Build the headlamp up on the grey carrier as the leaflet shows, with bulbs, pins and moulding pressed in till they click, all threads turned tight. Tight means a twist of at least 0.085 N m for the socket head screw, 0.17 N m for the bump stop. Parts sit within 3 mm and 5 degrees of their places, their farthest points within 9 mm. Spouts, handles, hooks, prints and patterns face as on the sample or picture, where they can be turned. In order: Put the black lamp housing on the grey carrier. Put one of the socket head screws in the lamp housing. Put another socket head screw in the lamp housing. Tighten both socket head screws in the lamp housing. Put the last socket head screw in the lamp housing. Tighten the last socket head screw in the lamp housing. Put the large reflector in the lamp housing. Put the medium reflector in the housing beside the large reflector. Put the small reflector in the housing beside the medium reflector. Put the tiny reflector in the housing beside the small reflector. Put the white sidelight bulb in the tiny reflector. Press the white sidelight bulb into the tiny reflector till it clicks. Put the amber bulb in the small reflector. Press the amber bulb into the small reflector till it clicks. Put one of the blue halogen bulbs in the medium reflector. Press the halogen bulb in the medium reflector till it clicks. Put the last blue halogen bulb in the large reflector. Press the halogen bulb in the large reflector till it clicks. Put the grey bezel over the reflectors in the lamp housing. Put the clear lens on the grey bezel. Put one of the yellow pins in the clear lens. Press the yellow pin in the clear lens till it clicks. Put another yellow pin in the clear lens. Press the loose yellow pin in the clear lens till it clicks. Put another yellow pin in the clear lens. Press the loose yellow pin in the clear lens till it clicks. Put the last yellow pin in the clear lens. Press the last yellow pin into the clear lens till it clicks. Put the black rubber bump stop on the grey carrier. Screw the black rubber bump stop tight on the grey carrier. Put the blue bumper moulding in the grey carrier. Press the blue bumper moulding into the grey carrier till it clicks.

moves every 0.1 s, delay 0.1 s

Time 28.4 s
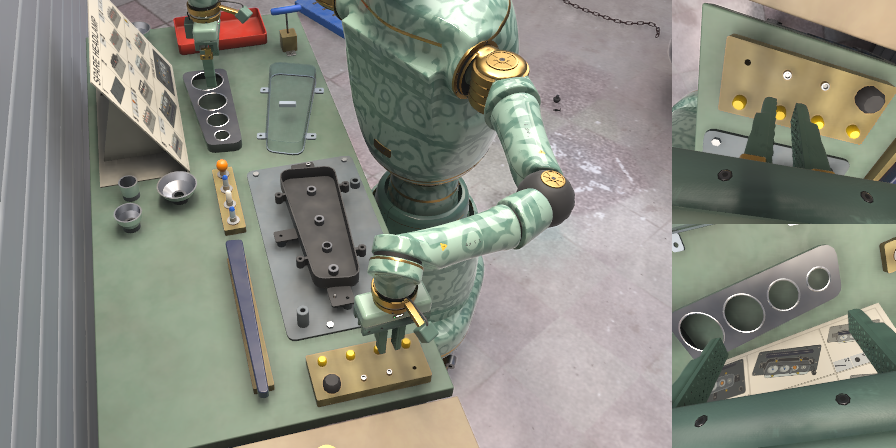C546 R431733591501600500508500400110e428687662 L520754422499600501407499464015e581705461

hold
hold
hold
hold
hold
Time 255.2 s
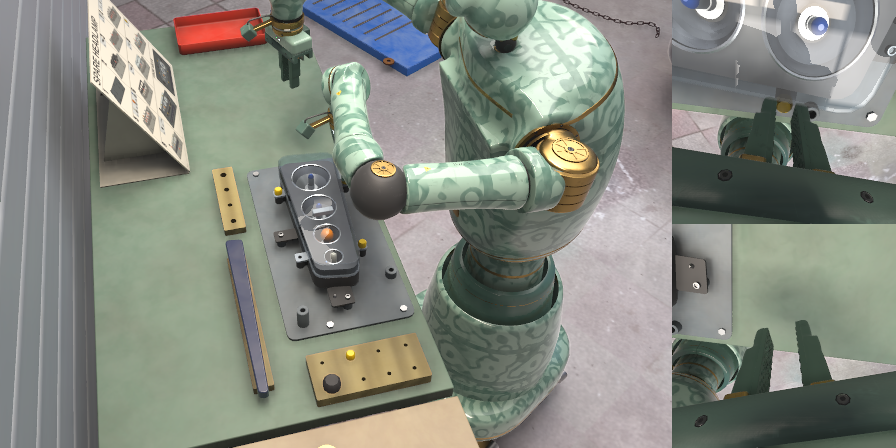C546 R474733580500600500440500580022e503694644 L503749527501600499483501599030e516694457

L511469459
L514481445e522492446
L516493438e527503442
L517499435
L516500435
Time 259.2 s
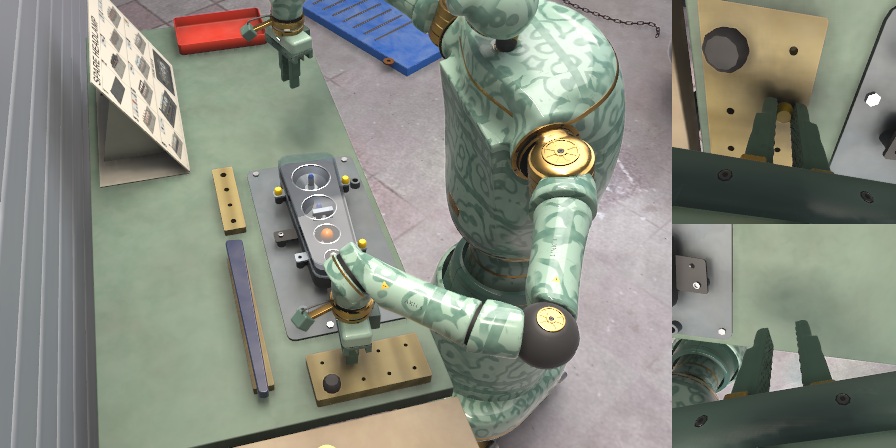C546 R474733580500600500440500580022e503694644 L505764428500600500483500599015e571712400

L500475501
L496470504
L488462511500499500500
L476466520500498500500
L464480530500498500500
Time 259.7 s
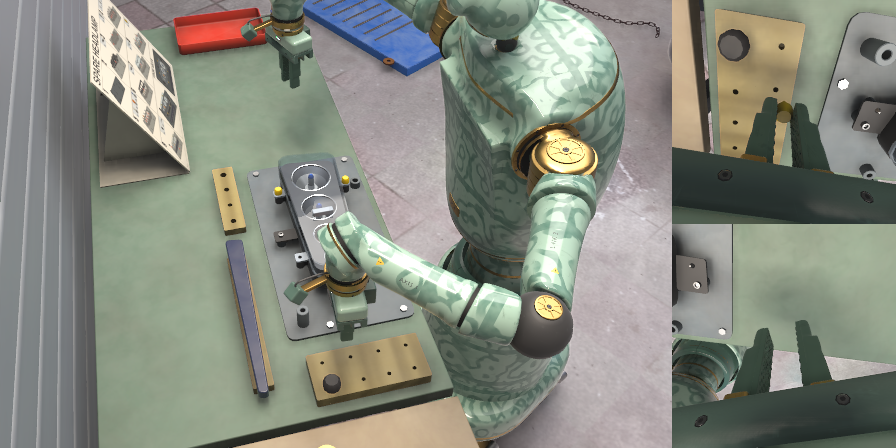C546 R474733580500600500440500580022e503694644 L501750430500600500482500598015e568707401

L458493537500498500500
L459498542499498500500
L468500548499498501500
L479500554500498501500
L491501556501497501500
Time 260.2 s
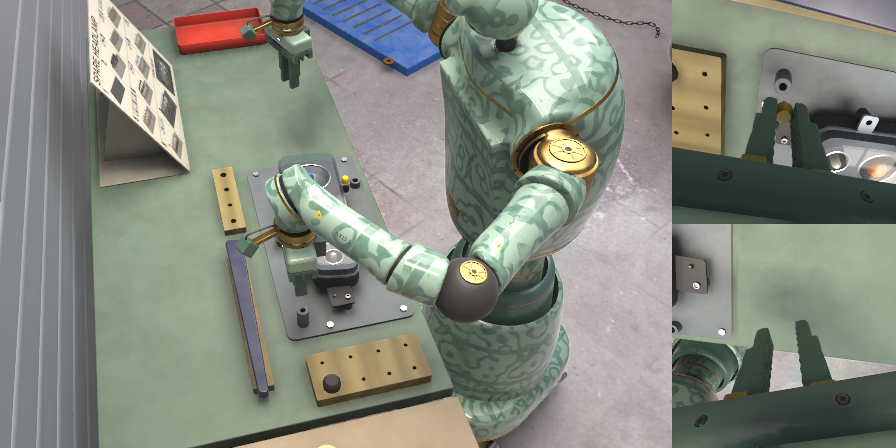C546 R474733580500600500440500580022e503694644 L482746451501600499479501598015e544703413

L500502557
L505505550500498500500
L505509535
L503510521
hold
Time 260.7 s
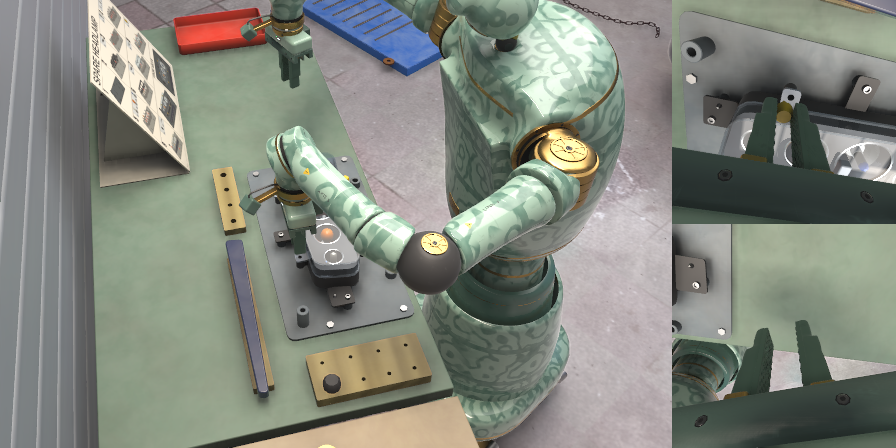C546 R474733580500600500440500580022e503694644 L481749475501600499475501597015e532702424

hold
hold
hold
L501506500501499501500
L501512500
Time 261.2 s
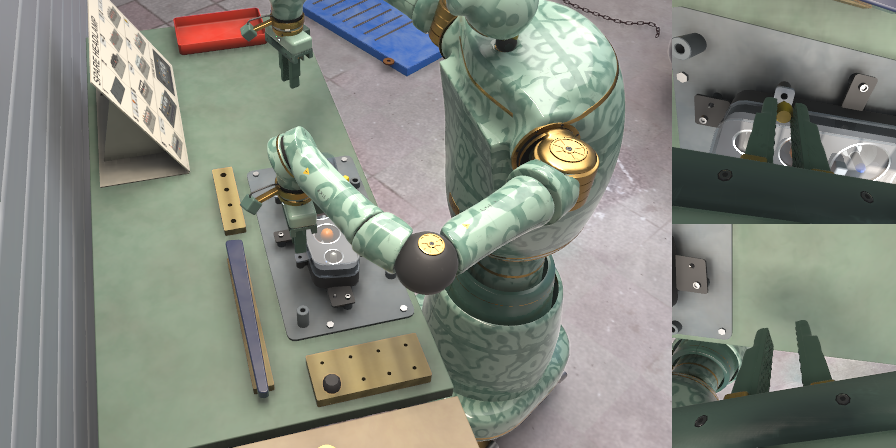C546 R474733580500600500440500580022e503694644 L481751476500600500475500597015e531704425

L500513500
L500509500
L501507500
L501507500
hold
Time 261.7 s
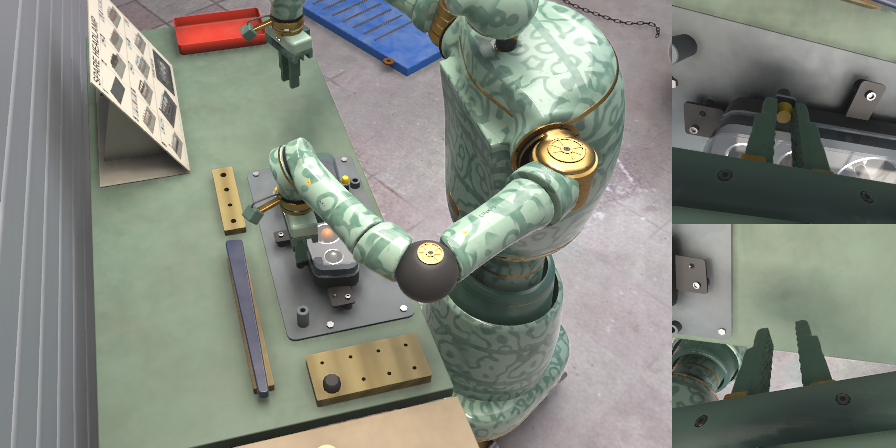C546 R474733580500600500440500580022e503694644 L481756476500600500474500597015e532708425

hold
hold
L501500500500500500510
L501500500500500500508
hold
L500499500
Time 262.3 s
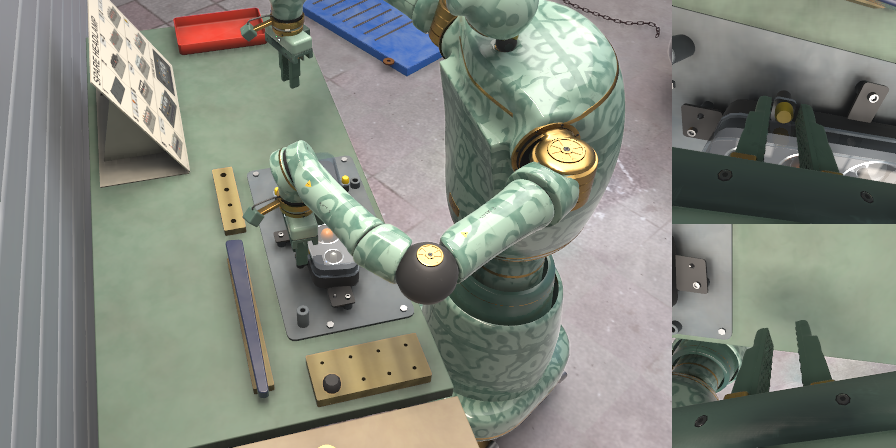C546 R474733580500600500440500580022e503694644 L481757476500600500474500597023e532708425

L500497500
L500494500
L501492500
L501491500
L500493500
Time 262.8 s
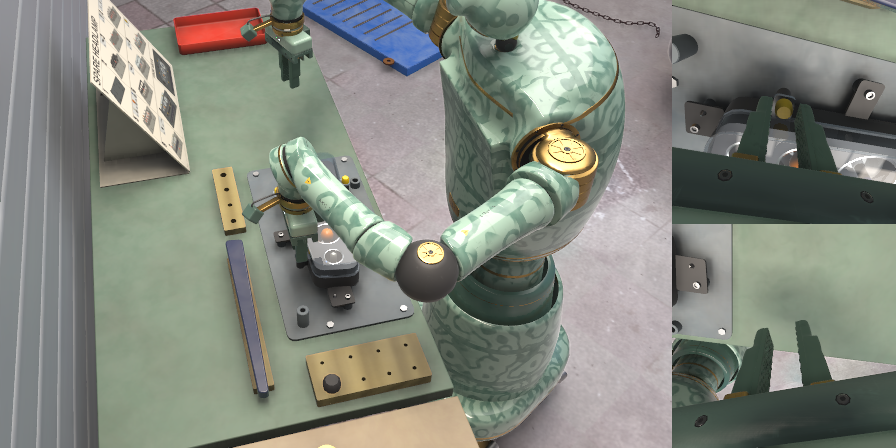C546 R474733580500600500440500580022e503694644 L481754476500600500474500597023e532706425

hold
L501499500
hold
hold
L500499500500500500478
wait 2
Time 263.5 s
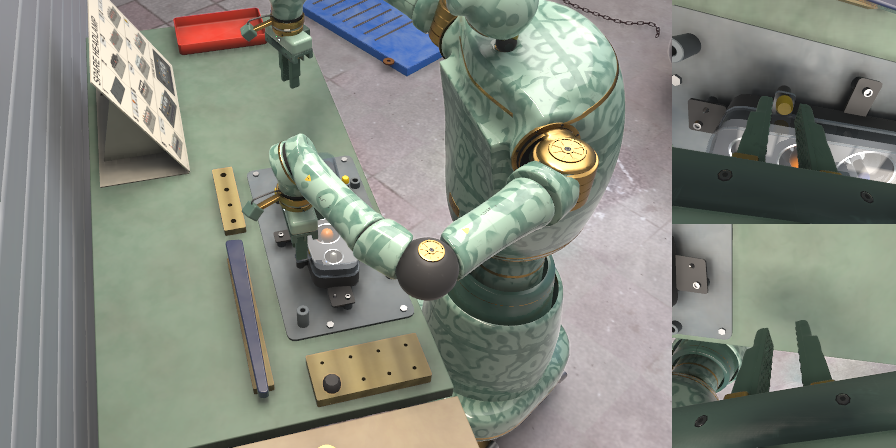C546 R474733580500600500440500580022e503694644 L481753476500600500474500597011e532706425

L501500500
L501501500
L501503500
L500503500
hold
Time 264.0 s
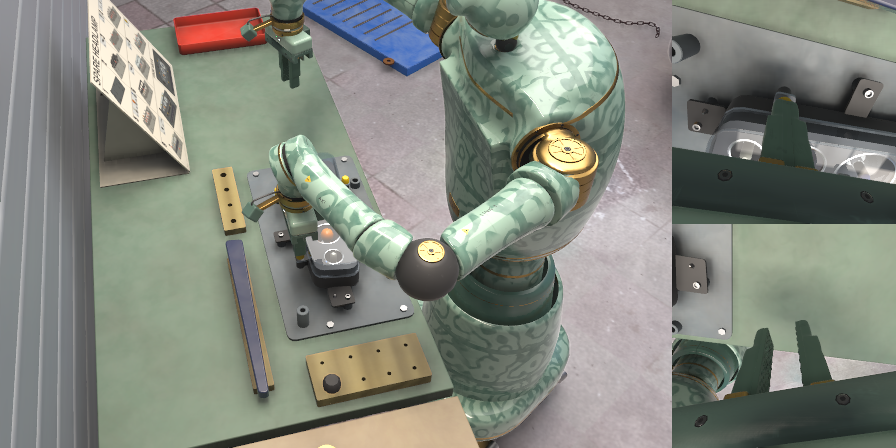C546 R474733580500600500440500580022e503694644 L481754476500600500474500597000e532706425

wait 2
L501505500
L501509500
L501513500
L501515500
L501515500
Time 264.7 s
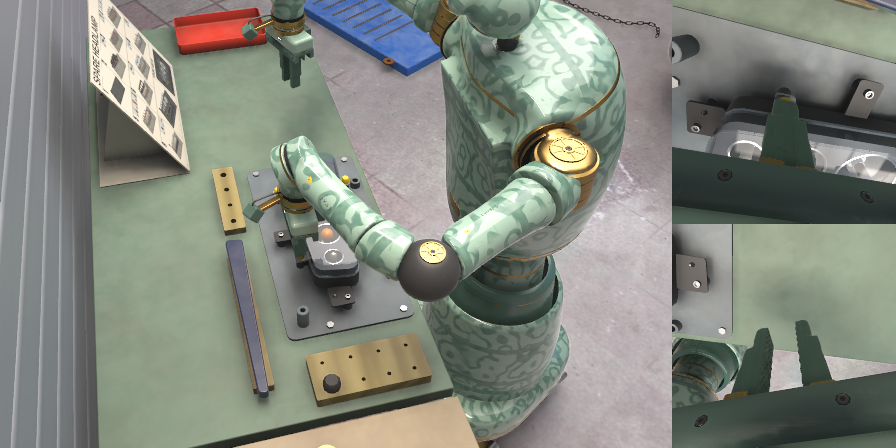C546 R474733580500600500440500580022e503694644 L481755476499600500474500597000e532707425

hold
L501509500
L500503500
L500501500
hold
hold
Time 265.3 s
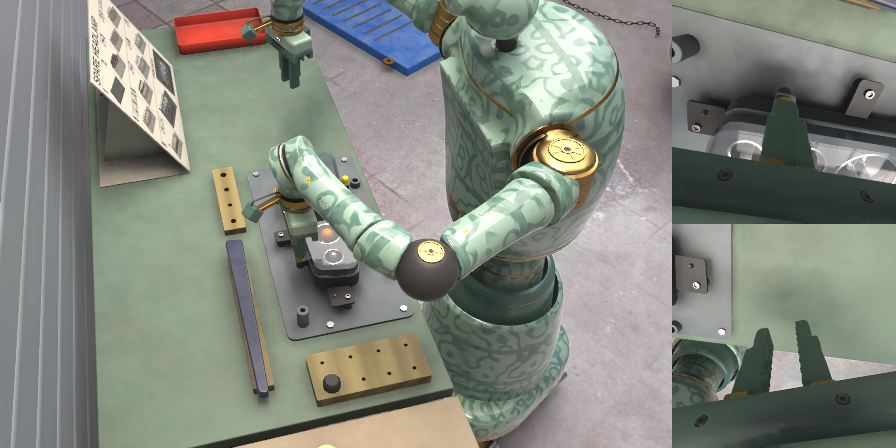C546 R474733580500600500440500580022e503694644 L481754476500600500474500597000e531706425

hold
L500488497500497500540
L498476490500494500540
L494477470500489500535
L490488450500486500500
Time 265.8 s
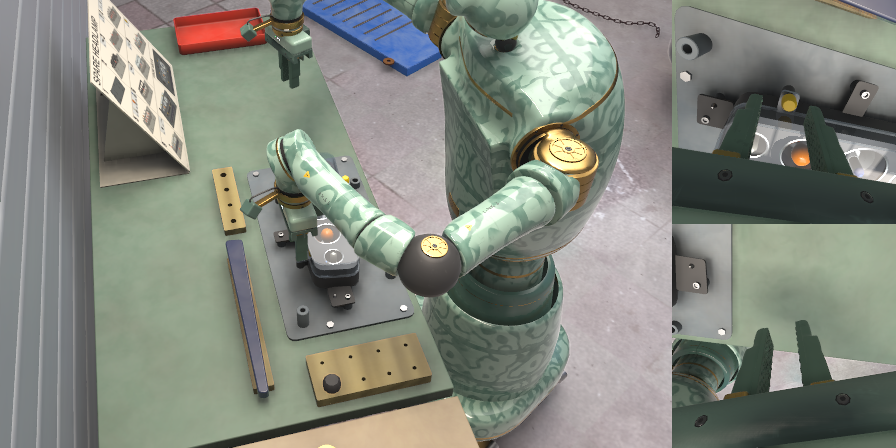C546 R474733580500600500440500580022e503694644 L480748471500600500466500594045e533702423

L489496438500484500500
L492498435500483500500
L501499436500483501500
L512500438499484501500
L524500441499484500500
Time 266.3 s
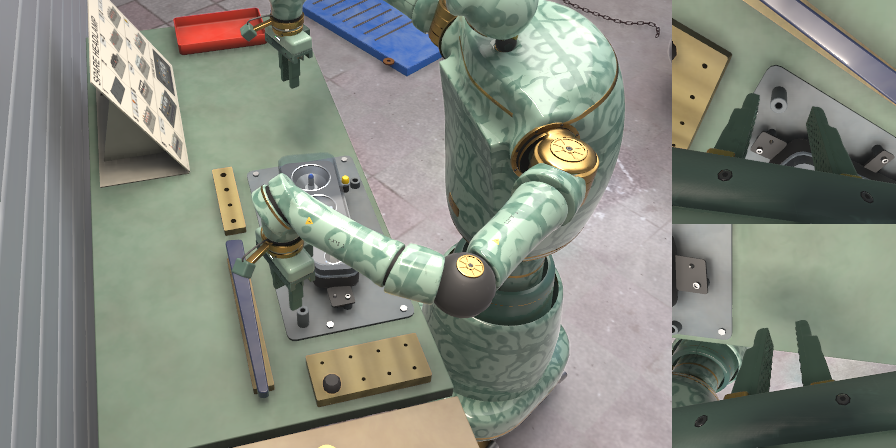C546 R474733580500600500440500580022e503694644 L480747438499600501440499580045e546702411

L533501446500484500500
L537508450500484500500
L534517456500485500500
L524525471500487500500
L512526485500491500500e514506495
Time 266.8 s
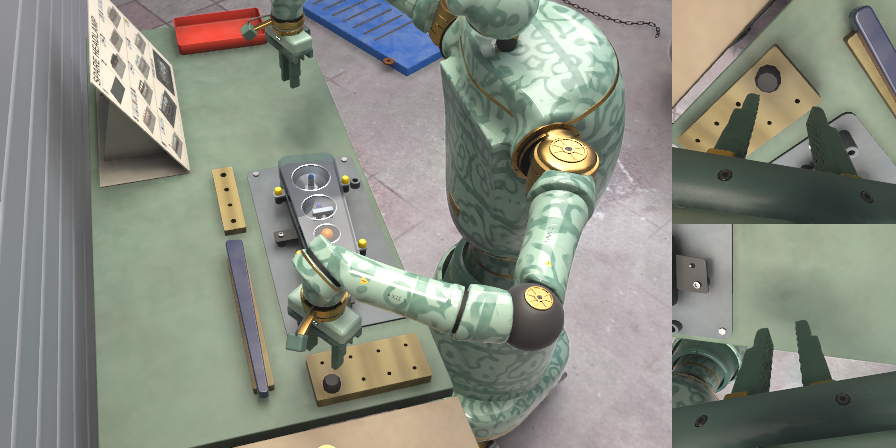C546 R474733580500600500440500580022e503694644 L495751415499600501422499562045e564704402

L504518496499495499500
L501506499
L501500501500500500500
hold
L500502500
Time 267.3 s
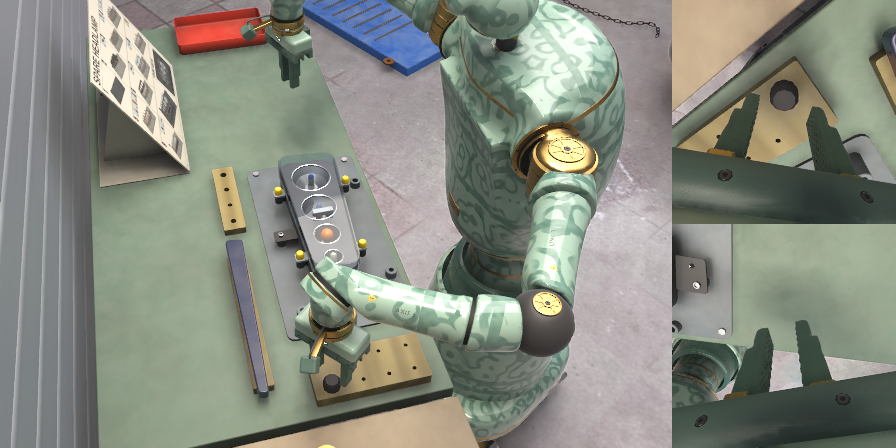C546 R474733580500600500440500580022e503694644 L497758413499600501418499557045e568706401

L500511500
L500520500
L501521500
L501515500
L501507501
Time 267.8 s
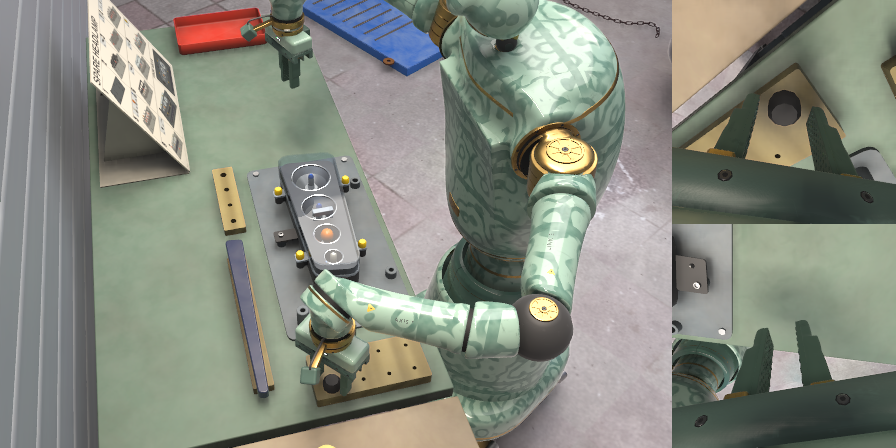C546 R474733580500600500440500580022e503694644 L497766413500600501418499557045e568709401

hold
L500500500
hold
L500500500500500500478
hold
hold
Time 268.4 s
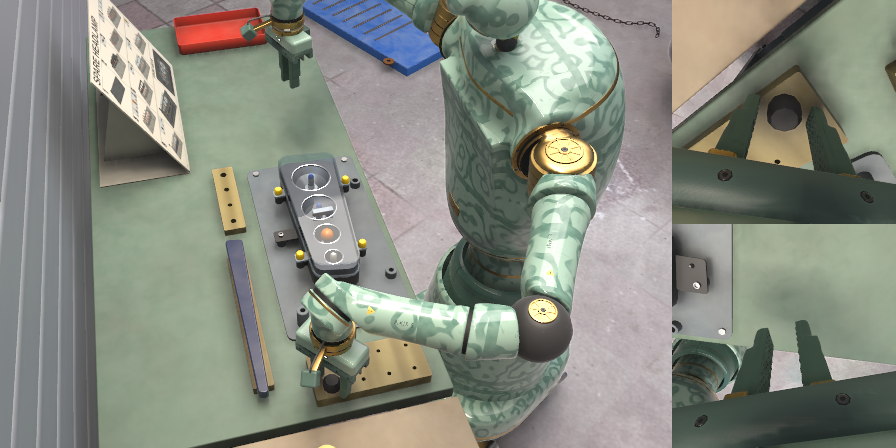C546 R474733580500600500440500580022e503694644 L497766413500600501418499557029e568709401

hold
L501498500
L501490500
L501480500500499500500
L500471502500494500500
L499467505500486500500
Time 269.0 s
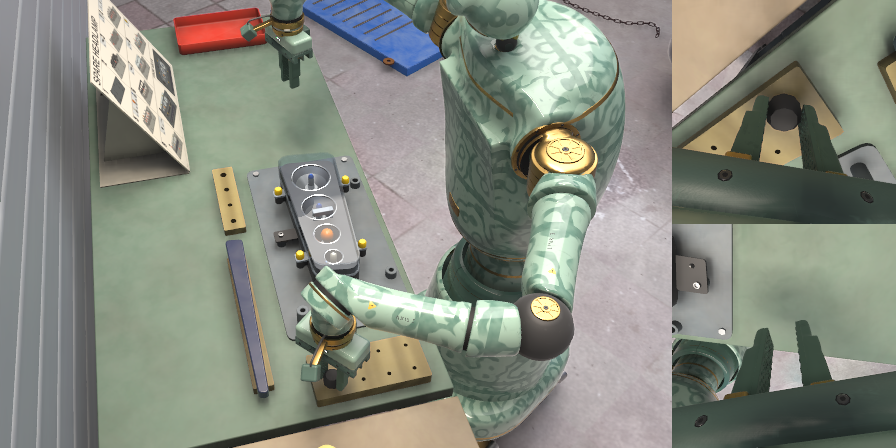C546 R474733580500600500440500580022e503694644 L497759414499600501416499554029e568707401

L493471519500473500500
L488479534500461500500
L484489545500456500500
L483496549500455500500
L483500549501455500500e468485517
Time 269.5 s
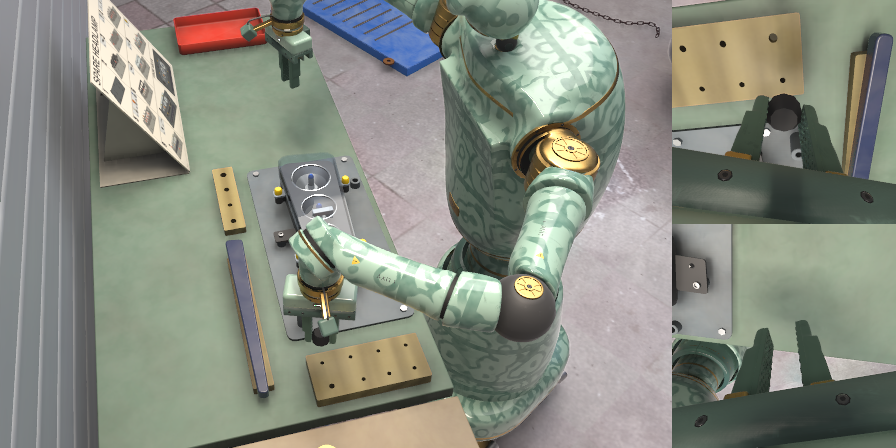C546 R474733580500600500440500580022e503694644 L490750431499600500400499492029e558700405

L483502548501456500500
L486507540500461500500
L490511529500469500500
L495508515501482501500
L499503505
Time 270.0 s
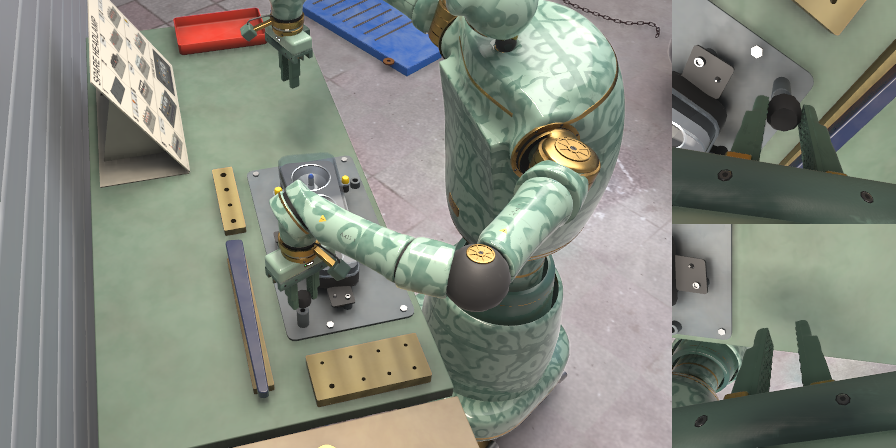C546 R474733580500600500440500580022e503694644 L483754449500600500423500437029e546695412

hold
hold
L501504499
L501509499499500499500
L501510499
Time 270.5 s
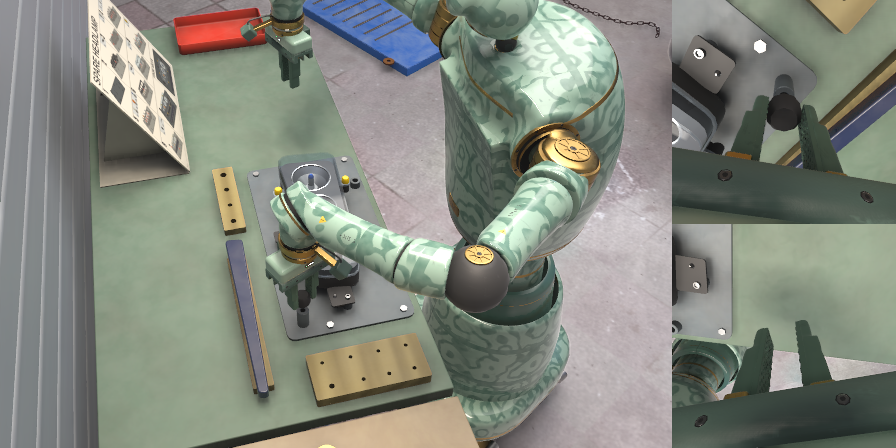C546 R474733580500600500440500580022e503694644 L484755448499600500423500436029e546696412

L501508500500500500500
L501506500
L501506500
L500504500
hold
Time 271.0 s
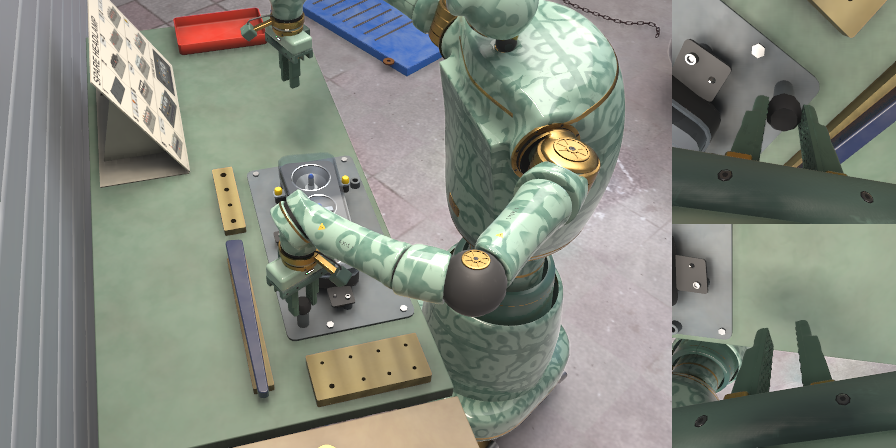C546 R474733580500600500440500580022e503694644 L484759448500600500423500436029e546698412

hold
L501501500500522500500
L501501500500543500500
L501501500500553500500
L501501500499554500500
L501501500499555500500
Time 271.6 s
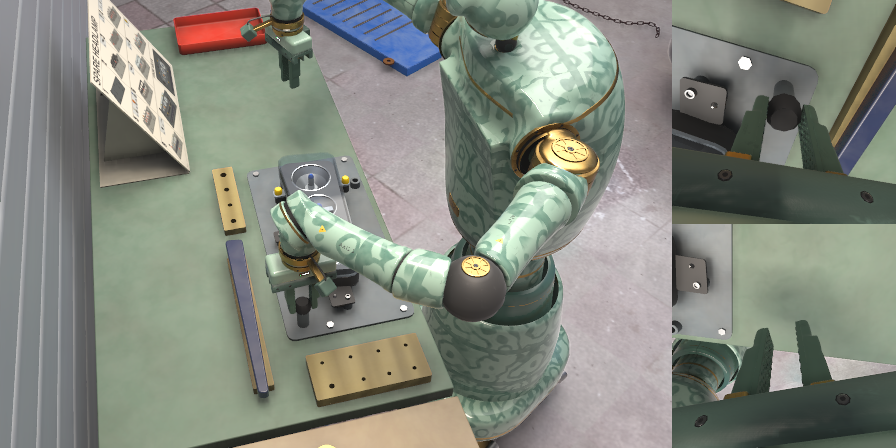C546 R474733580500600500440500580022e503694644 L484759448500600500401500489029e546703412

L501501500500554500500
L501501500500555500500
L500501500500555500500
L500501500500555500500
L500501500500554500500
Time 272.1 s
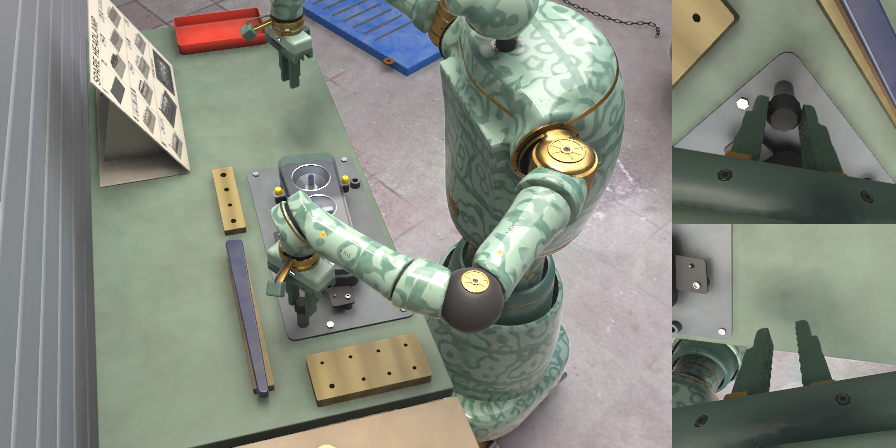C546 R474733580500600500440500580022e503694644 L484759448500600500435499576029e546709412

L500501500500554500500
L500501500500554500500
L500501500500554500500e500509501
L500501500500554501500
L500501500500555501500
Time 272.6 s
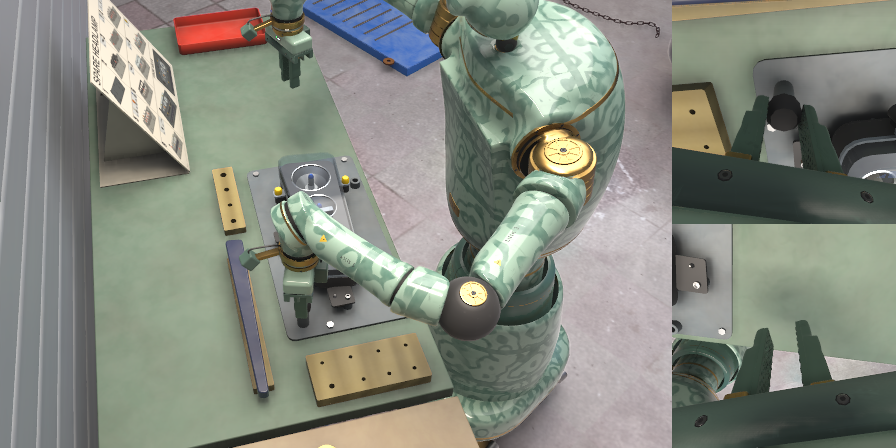C546 R474733580500600500440500580022e503694644 L484759448500600501524499597029e546714412

L500501501500552500500
L500501501500533500500
L500501501500513501500
hold
hold
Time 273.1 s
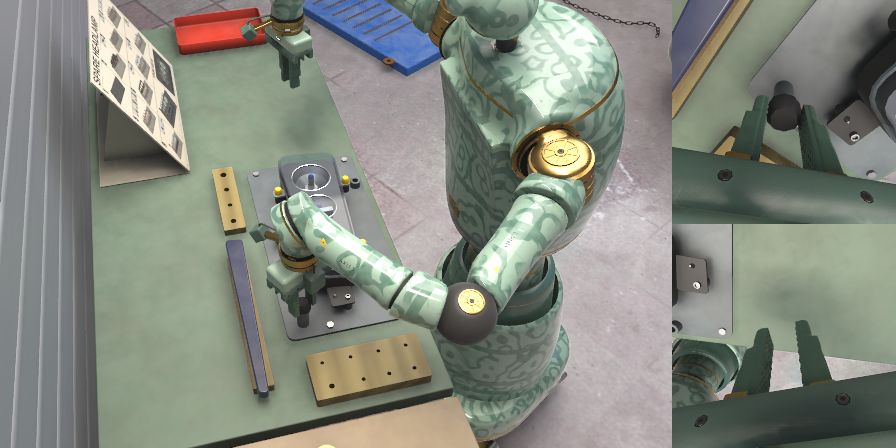C546 R474733580500600500440500580022e503694644 L484759448500600501574500567029e546717413

L500501500500501500510
L500501500500501500509
L500500500500497501500
L501499500500478501500
L501499500500459500500
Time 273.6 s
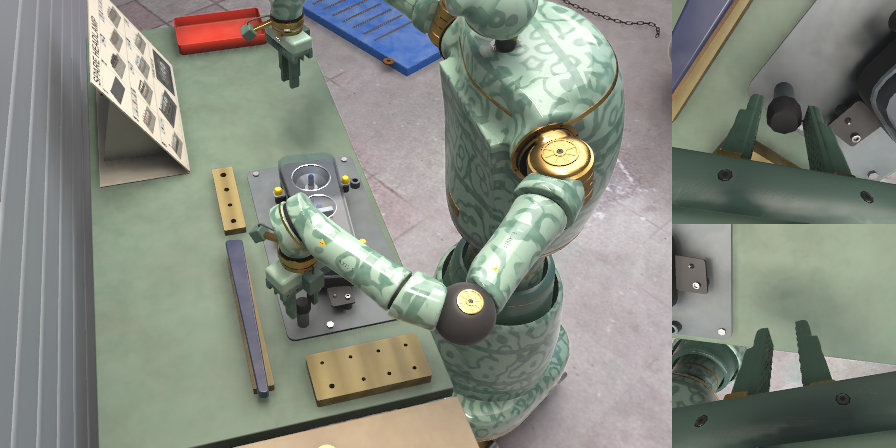C546 R474733580500600500440500580022e503694644 L483760448500600501571500570038e546717413

L500499500500449500500
L500499500500447500500
L501499500500446500500
L501499500500446500500
L500499500500447500500
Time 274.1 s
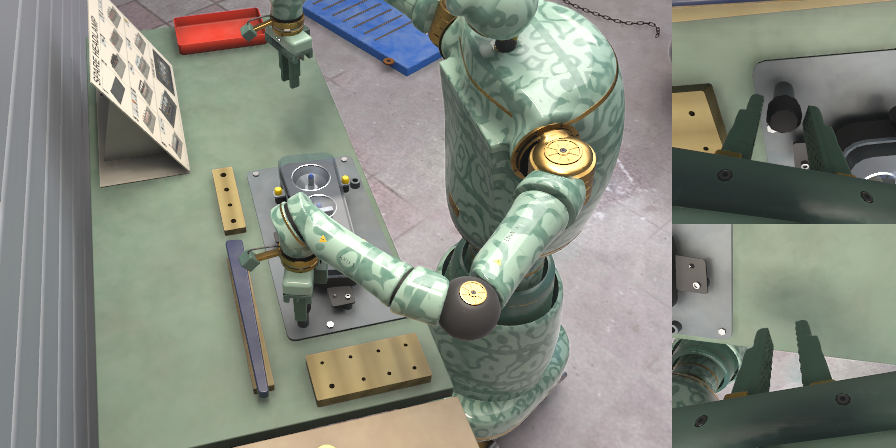C546 R474733580500600500440500580022e503694644 L484760448500600500486499599038e546711412

L500499500500447500500
L500499500500446500500
L501499500500446500500
L501499500500446500500
L501499500500446500500
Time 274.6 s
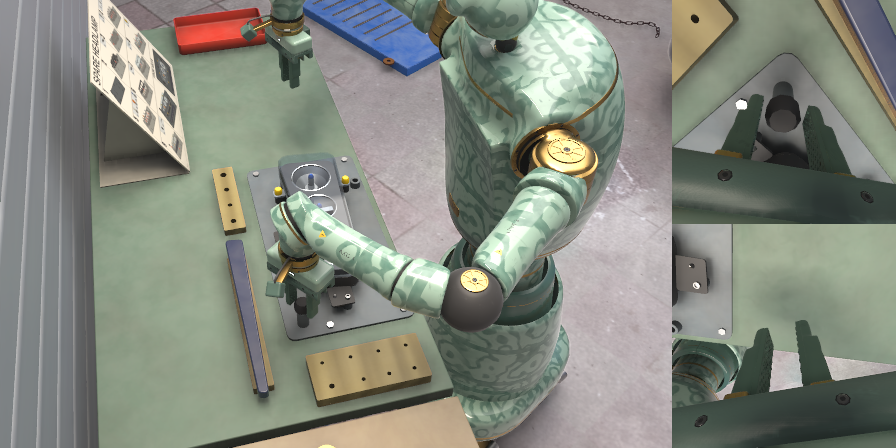C546 R474733580500600500440500580022e503694644 L484760448500600500411500545038e546705412

L500499500500446500500
L500499500500447500500
L501499500500447500500
L501499500500446500500e499485502
L501499500500446500500
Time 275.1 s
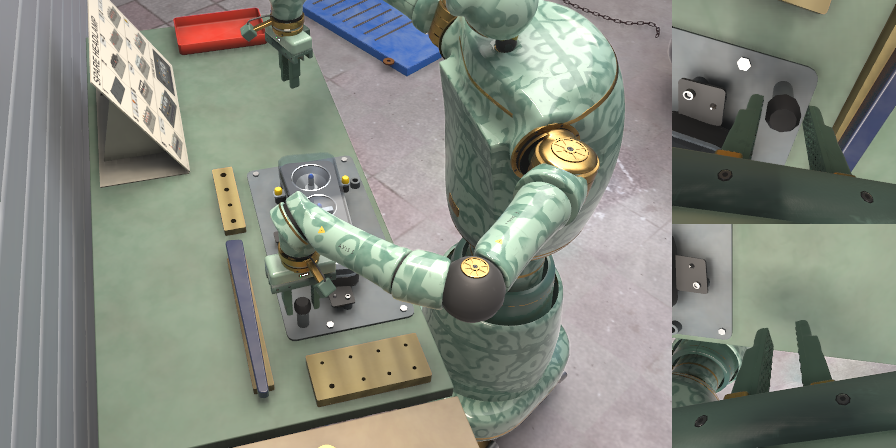C546 R474733580500600500440500580022e503694644 L484760448500600500408500461038e546701412

L500499500500447500500
L500500500500447500500
L500499500500447500500
L501499500500446500500
L501499500500446500500
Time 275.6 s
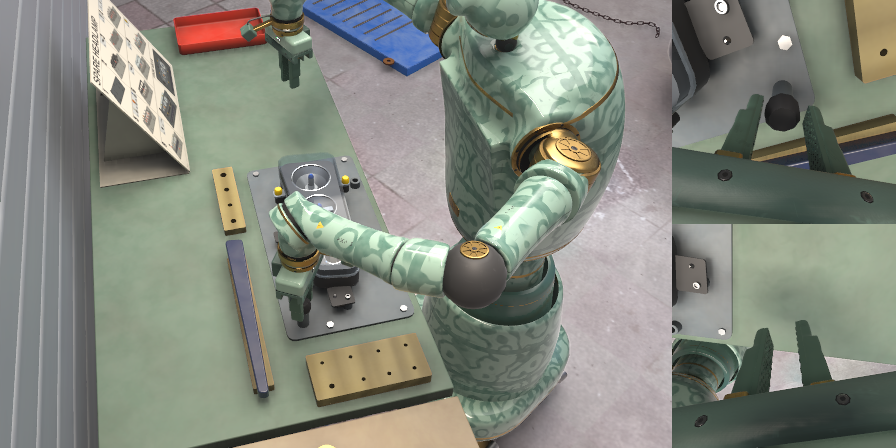C546 R474733580500600500440500580022e503694644 L483759448500600500490500401038e545693413

L501499500500447500500
L501499500500447500500e499486504
L501499500500446501500
L500499500500446501500
L500500499500446500500
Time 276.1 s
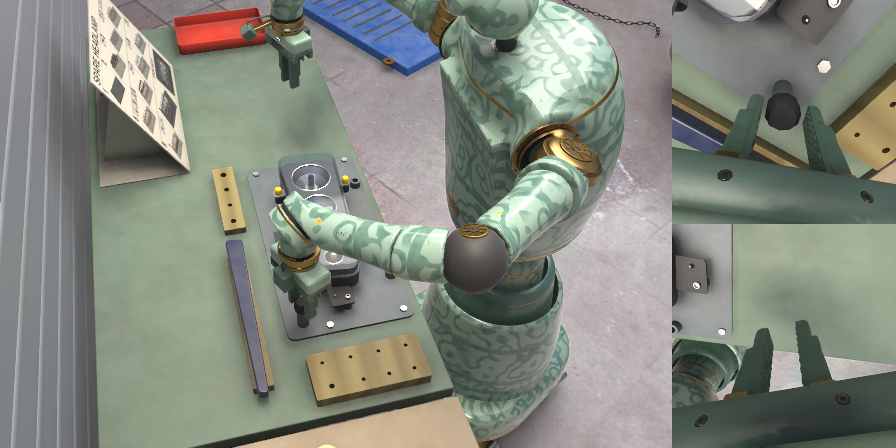C546 R474733580500600500440500580022e503694644 L484759448500600500576500435038e545686415

L500499499500450500500
L501499500500468500500
hold
hold
hold
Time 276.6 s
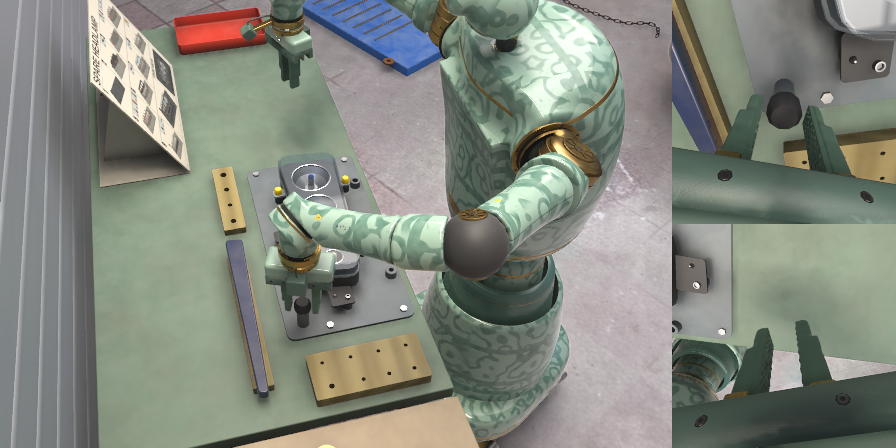C546 R474733580500600500440500580022e503694644 L484759448500600501599500488038e545683416

L500500501
L500499502
L501499502
hold
hold
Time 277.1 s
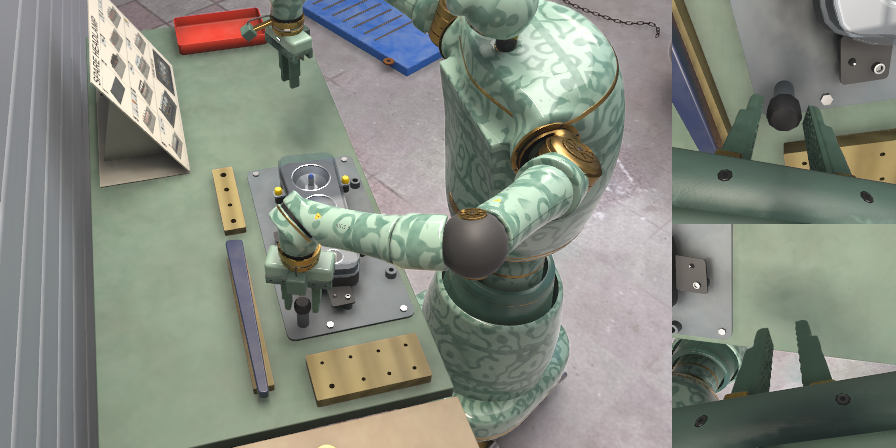C546 R474733580500600500440500580022e503694644 L484759449500600501599500487038e544683416

hold
L500500500500499500485
hold
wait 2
L500500500500512500500
L500500500500534500500
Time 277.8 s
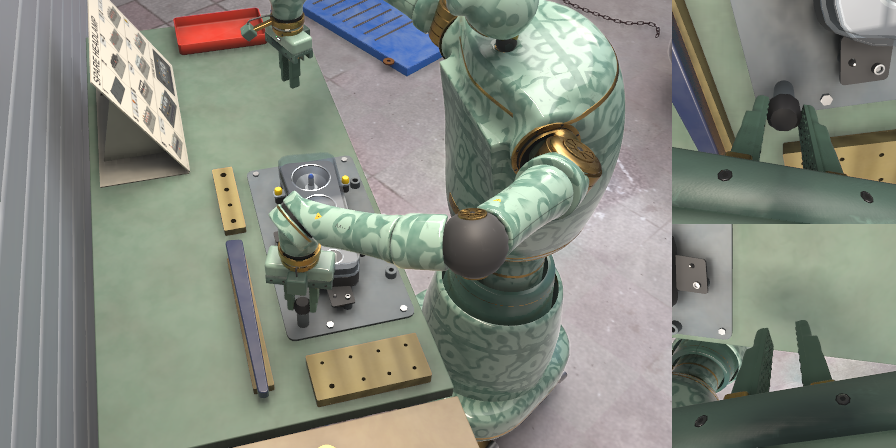C546 R474733580500600500440500580022e503694644 L484759449500600501599500487029e544683416

L500500500501550500500
L500500500501555500500e502511495
L500500501501555500500
L500500501501556500500
L500500501501555500500
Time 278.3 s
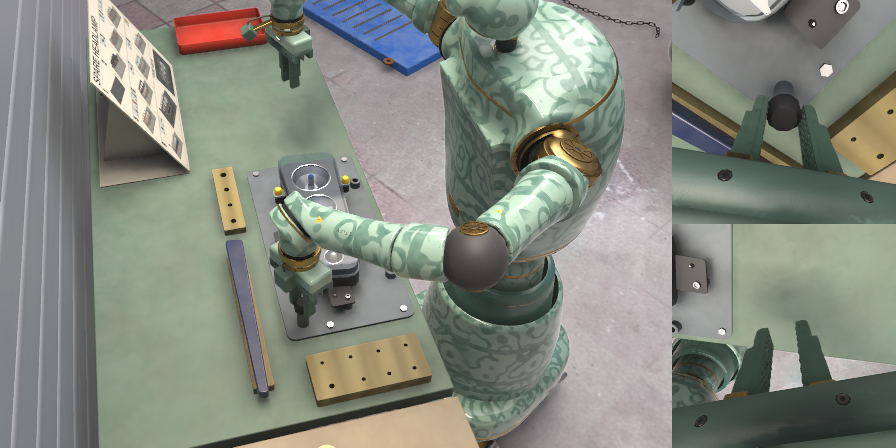C546 R474733580500600500440500580022e503694644 L484759449500600500551500414029e545690414

L500500501501555500500
L500500501501556500500
L500500501501556500500
L501500501501556499500
L501500501501556499500
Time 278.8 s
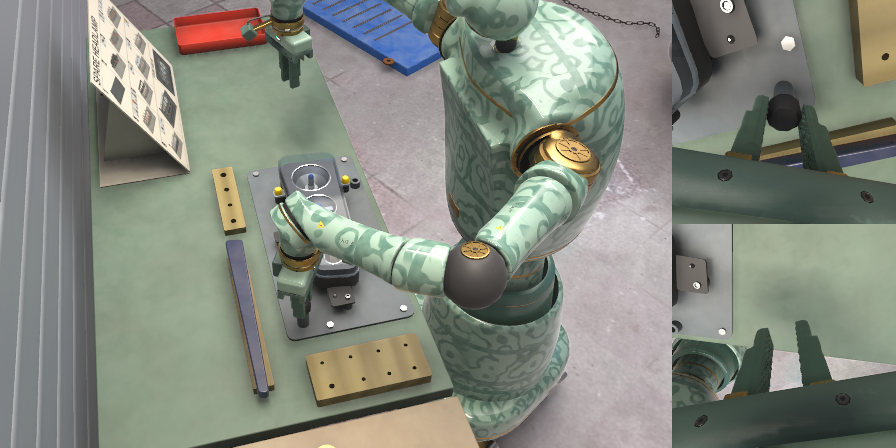C546 R474733580500600500440500580022e503694644 L484759448500600500455500411029e545697412

L500500501501555499500
L500500501501555499500
L501500501501556499500
L501500501501556499500e499509501
L501500501501556499500
